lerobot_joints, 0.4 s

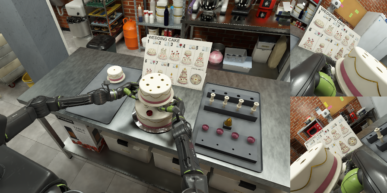R joints 75 64 -89 91 48 1 114, 634 -257 159, 40 87 -28, 91 -41 3, 54, tips 13 0 125, 13 95 125, 6 43 71, -10 40 63, -21 39 57. L joints 70 17 -79 77 14 -22 137, 651 -111 158, 21 -94 -27, -98 -21 -3, 48, tips 13 -4 124, 13 -89 125, 6 -44 72, -10 -40 65, -21 -39 58. Torso joints 443. Base. Camera 40 -471 826, 62 35 -70, 43 -90 -7
{"right_j1.pos": 75.4, "right_j2.pos": 64.4, "right_j3.pos": -89.2, "right_j4.pos": 90.5, "right_j5.pos": 48.3, "right_j6.pos": 0.8, "right_j7.pos": 113.7, "right_grip.pos": 56, "right_thumb_x.pos": 13.5, "right_thumb_y.pos": 0.0, "right_thumb_z.pos": 124.8, "right_index_x.pos": 13.0, "right_index_y.pos": 94.8, "right_index_z.pos": 125.4, "right_middle_x.pos": 6.0, "right_middle_y.pos": 43.4, "right_middle_z.pos": 71.4, "right_ring_x.pos": -9.6, "right_ring_y.pos": 40.3, "right_ring_z.pos": 63.5, "right_little_x.pos": -21.0, "right_little_y.pos": 39.0, "right_little_z.pos": 57.5, "left_j1.pos": 70.0, "left_j2.pos": 17.1, "left_j3.pos": -78.5, "left_j4.pos": 77.2, "left_j5.pos": 14.2, "left_j6.pos": -22.2, "left_j7.pos": 136.9, "left_grip.pos": 50, "left_thumb_x.pos": 13.5, "left_thumb_y.pos": -3.8, "left_thumb_z.pos": 124.2, "left_index_x.pos": 13.3, "left_index_y.pos": -89.4, "left_index_z.pos": 125.3, "left_middle_x.pos": 6.3, "left_middle_y.pos": -43.6, "left_middle_z.pos": 72.4, "left_ring_x.pos": -9.6, "left_ring_y.pos": -40.0, "left_ring_z.pos": 64.8, "left_little_x.pos": -21.3, "left_little_y.pos": -39.1, "left_little_z.pos": 58.2, "t1.pos": 443.1, "forward.pos": 0.0, "left.pos": 0.0, "turn_left.pos": 0.0}

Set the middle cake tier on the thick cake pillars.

{"right_j1.pos": 72.9, "right_j2.pos": 65.0, "right_j3.pos": -86.3, "right_j4.pos": 91.4, "right_j5.pos": 48.3, "right_j6.pos": 0.5, "right_j7.pos": 112.5, "right_grip.pos": 51, "right_thumb_x.pos": 14.5, "right_thumb_y.pos": 2.9, "right_thumb_z.pos": 124.8, "right_index_x.pos": 14.7, "right_index_y.pos": 90.2, "right_index_z.pos": 126.3, "right_middle_x.pos": 6.0, "right_middle_y.pos": 43.5, "right_middle_z.pos": 69.6, "right_ring_x.pos": -9.6, "right_ring_y.pos": 40.6, "right_ring_z.pos": 61.7, "right_little_x.pos": -21.0, "right_little_y.pos": 40.0, "right_little_z.pos": 55.5, "left_j1.pos": 69.4, "left_j2.pos": 17.1, "left_j3.pos": -77.9, "left_j4.pos": 78.5, "left_j5.pos": 13.3, "left_j6.pos": -23.7, "left_j7.pos": 136.8, "left_grip.pos": 47, "left_thumb_x.pos": 15.1, "left_thumb_y.pos": -5.0, "left_thumb_z.pos": 124.4, "left_index_x.pos": 15.1, "left_index_y.pos": -86.4, "left_index_z.pos": 125.9, "left_middle_x.pos": 6.3, "left_middle_y.pos": -43.6, "left_middle_z.pos": 72.0, "left_ring_x.pos": -9.7, "left_ring_y.pos": -40.5, "left_ring_z.pos": 64.4, "left_little_x.pos": -21.0, "left_little_y.pos": -39.1, "left_little_z.pos": 58.2, "t1.pos": 443.2, "forward.pos": 0.1, "left.pos": 0.0, "turn_left.pos": 0.0}
